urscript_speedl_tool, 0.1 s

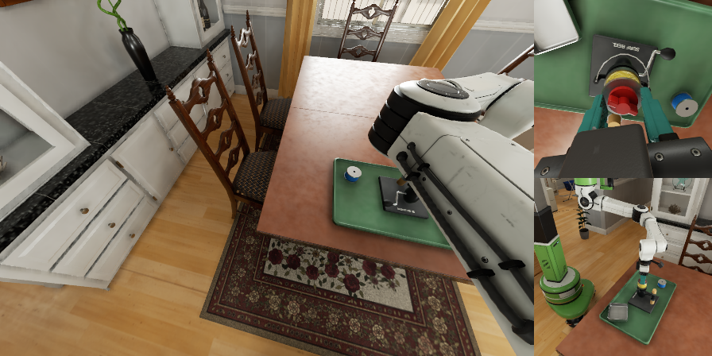R 519 430 324, 0 100 0, -99 0 -15, 45. Base. Camera 633, 0 81 58, 100 0 0

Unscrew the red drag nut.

speedl(in_tool([-0.001, -0.001, -0.004, 0.00, 0.00, 1.98]), a=5)
rq_move(134)
set_base([0.000, 0.000, 0.00])
